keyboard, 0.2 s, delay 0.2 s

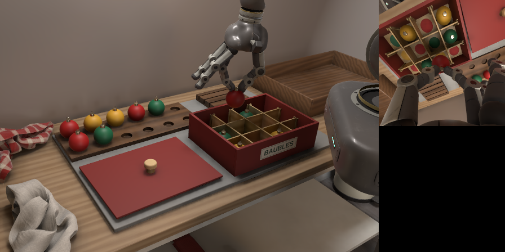R 147 441 1025, -9 100 -1, -99 -9 -11, 8, tips 0 -17 176, 30 110 168, 0 14 178, -30 112 167. Base. Camera 628, 2 49 87, 100 -3 0

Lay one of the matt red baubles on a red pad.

> d25 f7 s1 x8
